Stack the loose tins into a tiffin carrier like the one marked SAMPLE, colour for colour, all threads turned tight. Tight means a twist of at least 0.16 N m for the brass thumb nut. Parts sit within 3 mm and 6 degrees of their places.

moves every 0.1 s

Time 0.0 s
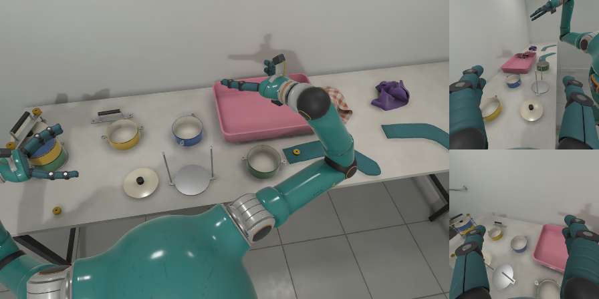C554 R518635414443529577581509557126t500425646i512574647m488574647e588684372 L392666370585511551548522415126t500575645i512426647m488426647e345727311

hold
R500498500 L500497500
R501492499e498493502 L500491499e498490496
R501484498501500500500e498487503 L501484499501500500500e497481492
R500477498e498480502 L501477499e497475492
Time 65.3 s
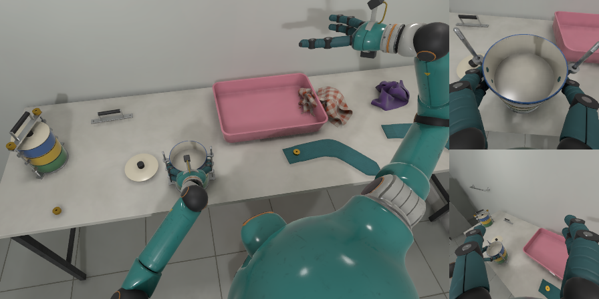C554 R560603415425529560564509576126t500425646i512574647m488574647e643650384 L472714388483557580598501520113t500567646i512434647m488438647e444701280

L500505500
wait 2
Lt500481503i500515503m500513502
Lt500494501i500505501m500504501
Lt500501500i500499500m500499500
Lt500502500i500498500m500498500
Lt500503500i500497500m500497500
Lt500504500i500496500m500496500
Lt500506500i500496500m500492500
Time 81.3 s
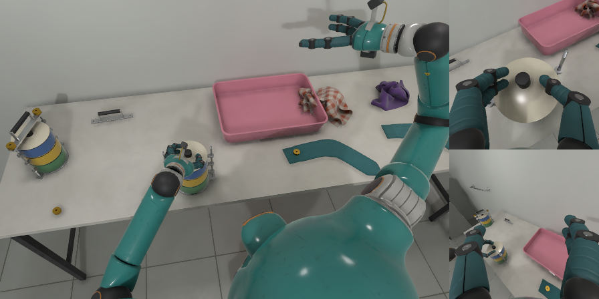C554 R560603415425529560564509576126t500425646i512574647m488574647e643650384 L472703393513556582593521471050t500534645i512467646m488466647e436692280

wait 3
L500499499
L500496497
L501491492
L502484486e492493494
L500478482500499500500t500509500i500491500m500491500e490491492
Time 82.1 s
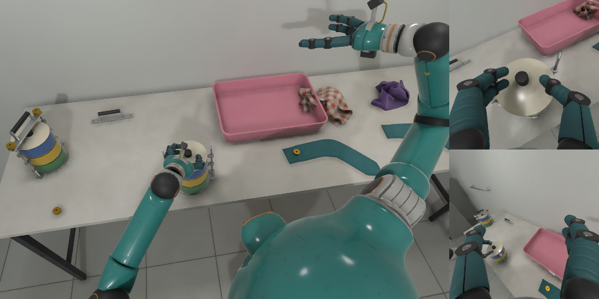C554 R560603415425529560564509576126t500425646i512574647m488574647e643650384 L472700391513556582593521471050t500534645i512467646m488467647e435690279

L494474482500497499500t500517500i500483500m500483500e490490492
L484474488500493498500t500524500i500476500m500476500e491490495
L472474499500489497500t500523500i500474500m500476500
L463477508501486496500m500482500
L457480513501484495500t500511500
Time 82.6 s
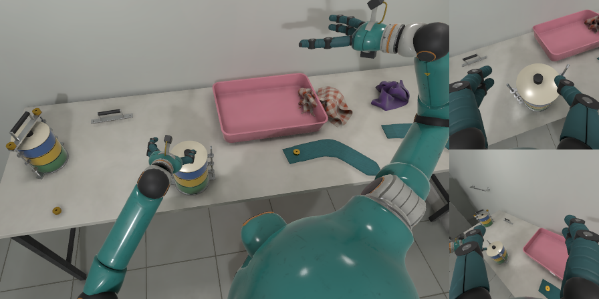C554 R560603415425529560564509576126t500425646i512574647m488574647e643650384 L463686386504556583597518483104t500561646i512440647m488440647e430685277

L454487515501483495500
L452493516502482495500
L454501515502483495500t500499500e502498506
L458509514502485496500t500499500e502500505
L463520512502487497500
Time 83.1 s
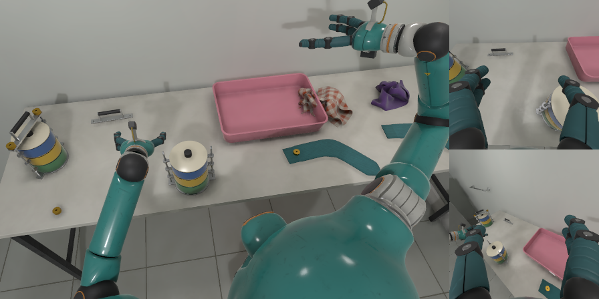C554 R560603415425529560564509576126t500425646i512574647m488574647e643650384 L437682394483554582599509515116t500567646i512434647m488434647e431683281

L471533510501489497500
L476542508501491498500
L479548507502492499500
L481551507502492498500e513519498
L481550507501493498500
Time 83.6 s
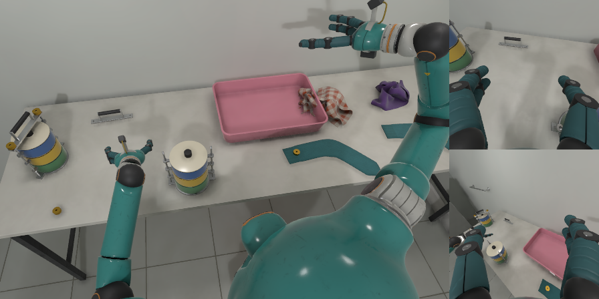C554 R560603415425529560564509576126t500425646i512574647m488574647e643650384 L421706399470554579594503534116t500567646i512434647m488434647e437693281

L481547506501493499500
L483545505501494499500
L486535505501495499500
L491523503501496499500
L496513501
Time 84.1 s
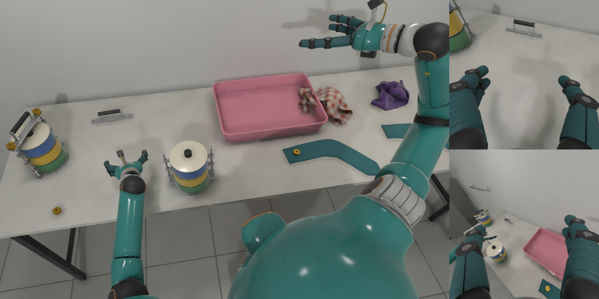C554 R560603415425529560564509576126t500425646i512574647m488574647e643650384 L413727402463553576590500544116t500567646i512434647m488434647e444699284

L498506500
hold
hold
hold
B502501499
B507506495
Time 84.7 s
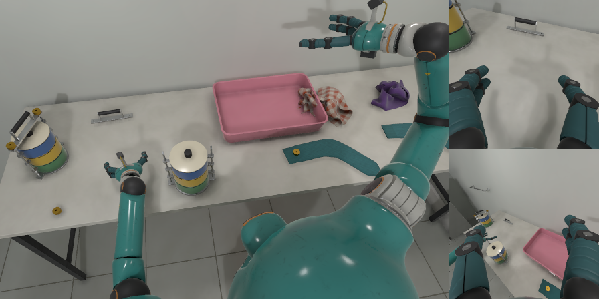C554 R560603415425529560564509576126t500425646i512574647m488574647e643650384 L412728402463553576590500544116t500567646i512434647m488434647e445699284

B515512490
B524517485
B531522480
B537527476
B542530473
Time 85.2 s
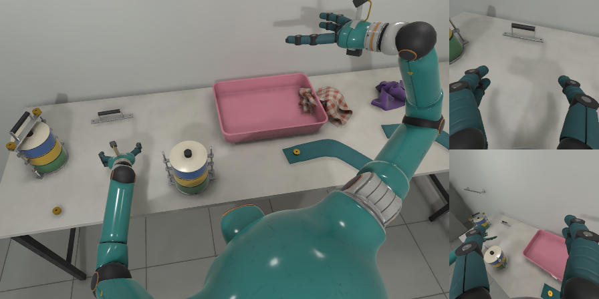C554 R553603418429529564569509572126t500425646i512574647m488574647e633650382 L404728415467553578592500538116t500567646i512434647m488434647e429699295

B545532471
B547533470
B548534469
B547533470
B544531472
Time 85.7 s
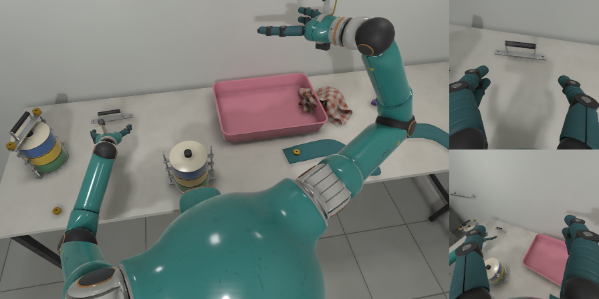C554 R539603426436529571576509564126t500425646i512574647m488574647e614650382 L391729438476553581596500529116t500567646i512434647m488434647e401699318

B540528474
B535525477
B529521481
B521516486
B513510491
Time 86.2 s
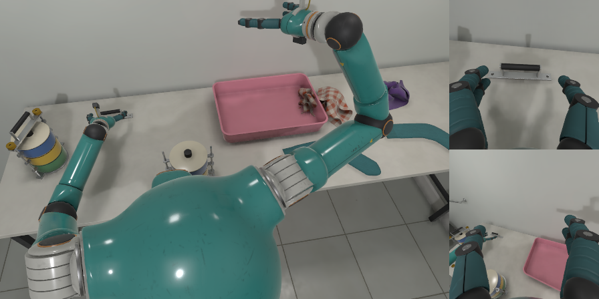C554 R528603434443529577582509557126t500425646i512574647m488574647e601650382 L382729459483553583598500520116t500567646i512434647m488434647e384699337

B506504496
hold
hold
hold
hold
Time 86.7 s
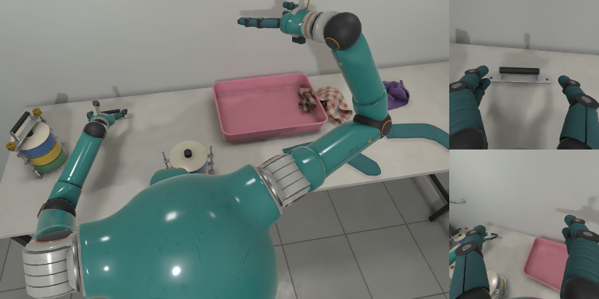C554 R528603434444529577582509556126t500425646i512574647m488574647e600650382 L382728461484553583598500519116t500567646i512434647m488434647e383699338

hold
hold
hold
hold
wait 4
L499503502
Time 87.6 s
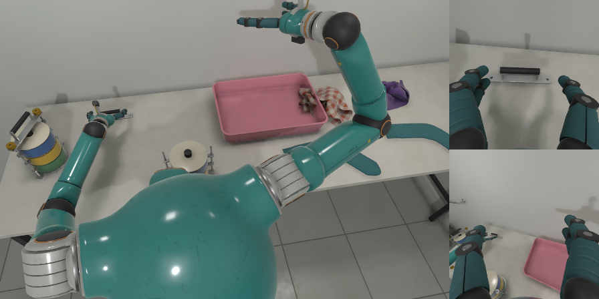C554 R528603434444529577582509556126t500425646i512574647m488574647e600650383 L382729461484553583598500519116t500567646i512434647m488434647e382699338

L497508505
L495514510
L493519514500499500500t500497500i500503500m500503500
L494520516t500497501i500503501m500501501
L494518515t500489502i500508502m500507502
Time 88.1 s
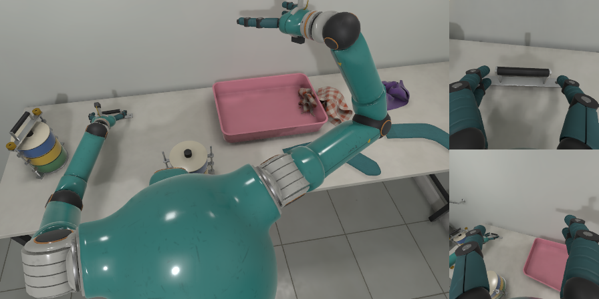C554 R528603434444529577582509556126t500425646i512574647m488574647e600650382 L379738467483553583598500519112t500565646i512437647m488435648e387697344

L496514512t500499500i500501500m500501500
L498511509t500493501i500507501m500506501
L499507506t500487501i500512501m500511501
L499503504t500485501i500512501m500511501
Lt500491500i500509500m500507500
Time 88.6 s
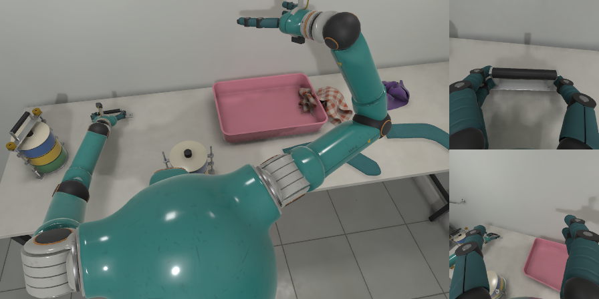C554 R528603434444529577582509556126t500425646i512574647m488574647e600650382 L378742471483553583598500519096t500557647i512443648m488444649e392693350

Lt500495500i500506500m500502499
Lt500498500i500503500m500500499
L500501500t500491500i500508501m500505500
Lt500482500i500515501m500512501
L500501501t500480500i500517501m500514501
Lt500477499i500521500m500518500
Lt500477499
hold
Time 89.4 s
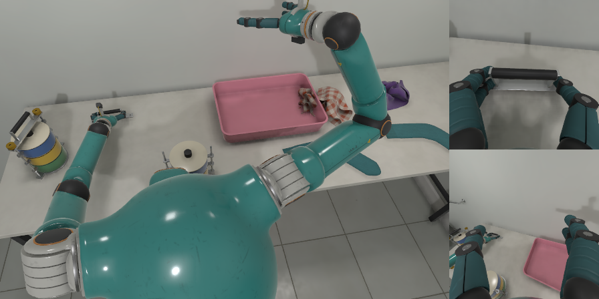C554 R528603434444529577582509556126t500425646i512574647m488574647e600650382 L378742471483553583598500520094t500556646i512445647m488445647e392692350

Li500519500
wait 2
L500497500
L500493500
L500483500
L500475500
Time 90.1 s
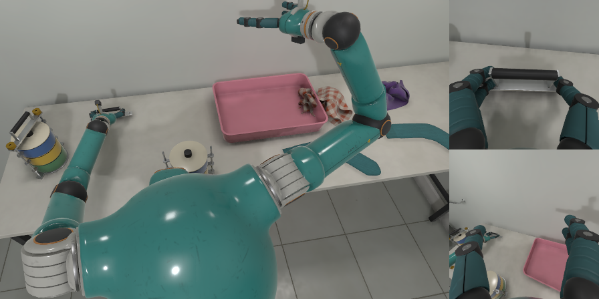C554 R528603434444529577582509556126t500425646i512574647m488574647e600650383 L378739471483553583598500520094t500556646i512445647m488445647e390693350

L500476500
L500483499e491496498
L500491500
hold
hold
hold
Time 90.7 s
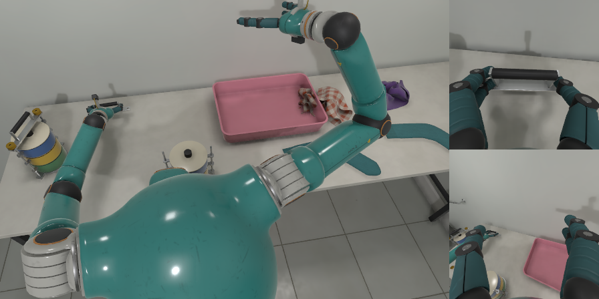C554 R528603434444529577582509556126t500425646i512574647m488574647e600650382 L378731471483553583598500520094t500556646i512445647m488445647e387691349

B499499501
B494496504
B485491511
L502498498 B474484519
B464476526
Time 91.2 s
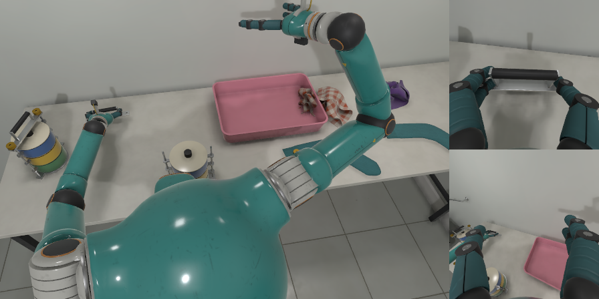C554 R530603431441529575580509560126t500425646i512574647m488574647e604650382 L379731461480553582597500524094t500556646i512445647m488445647e392691341

B457471531
B451467535
B449466537
B448466538
B450466537
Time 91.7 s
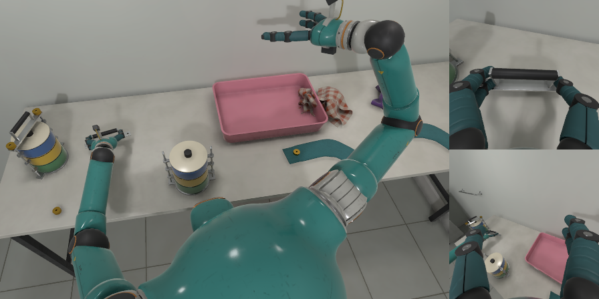C554 R540603420432529567572509569126t500425646i512574647m488574647e620650381 L386731432470553579594500535094t500556646i512445647m488445647e415692313

B454469534
B460473529
B468479524
B478486517
B488493509
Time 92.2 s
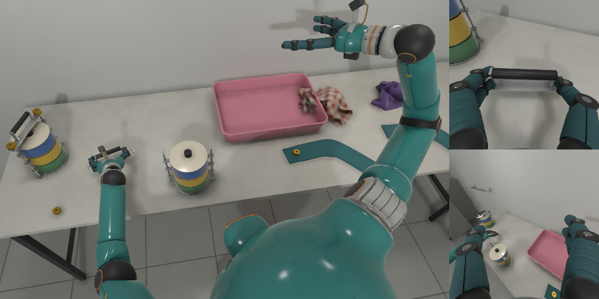C554 R550603413425529560564509576126t500425646i512574647m488574647e632650383 L395730409462553576589501545094t500556646i512445647m488445647e436692293

hold
L498502501
hold
hold
hold
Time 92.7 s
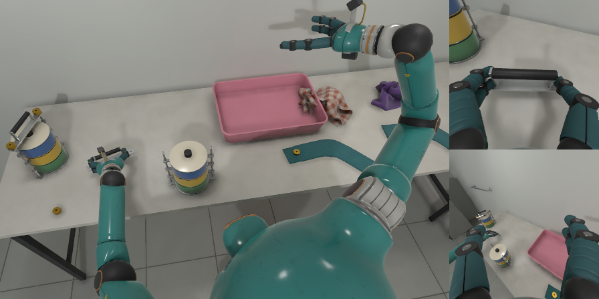C554 R549603413425529559564509576126t500425646i512574647m488574647e633650383 L395731408461553575589500545094t500556646i512445647m488445647e436692293

hold
hold
hold
L503494499
L506486497500501500500
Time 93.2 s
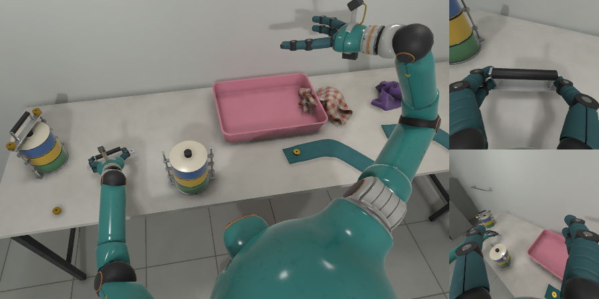C554 R549603413425529559564509576126t500425646i512574647m488574647e633650383 L396729408462553576589500545094t500556646i512445647m488445647e436692292

L511475494500502500500
L516465491500502500500
L520457490500502500500
L522454490500503500500e487494490
L523452489500503500500e487490492
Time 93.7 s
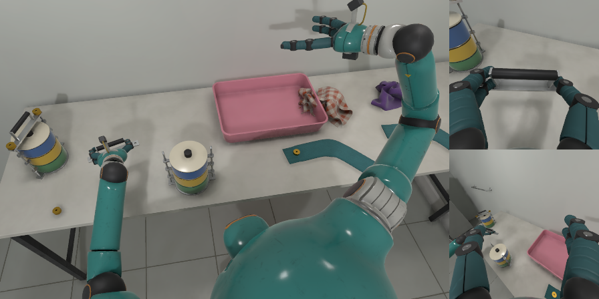C554 R549603413425529559564509576126t500425646i512574647m488574647e633650383 L404710404464553577591501542094t500556646i512445647m488445647e431692286

L523451489500503500500e489489496
L523451489500503500500e490488500
L523454489500503500500e491487502
L526459488500503500500
L531466486500504500500
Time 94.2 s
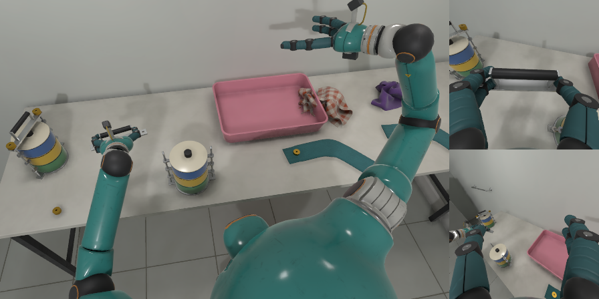C554 R549603413425529559564509576126t500425646i512574647m488574647e633650383 L417685397468553579593501537094t500556646i512445647m488445647e426686285

L538479483499505499500
L543490481499506499500
L546497479500506500500e503509495
L548500478500506500500e503509495
L548504478500506500500e506511496
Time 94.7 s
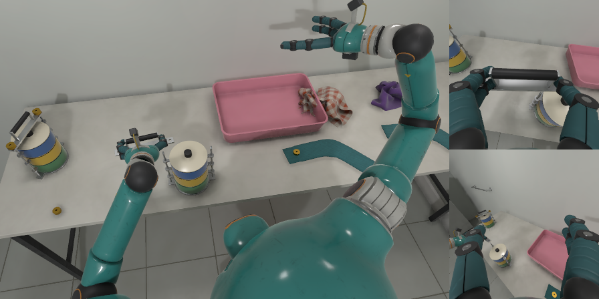C554 R549603413425529559564509576126t500425646i512574647m488574647e633650383 L443679385478553582597500526094t500556646i512445647m488445647e427689283

L549508478500506500500e509514497
L547513478500506500500e511516497
L546516479499506499500e512517496
L542517481499506499500e513516496
L537515483500505500500e512514496
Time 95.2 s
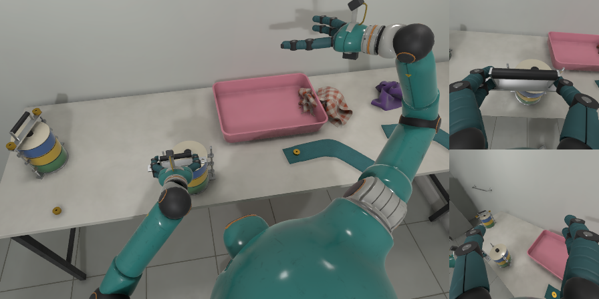C554 R549603413425529559564509576126t500425646i512574647m488574647e633650383 L468686374487553584599500515094t500556646i512445647m488445647e433697281

L527512488500503500500e509511498
L516507493500502500500
L508503497
hold
L500500500
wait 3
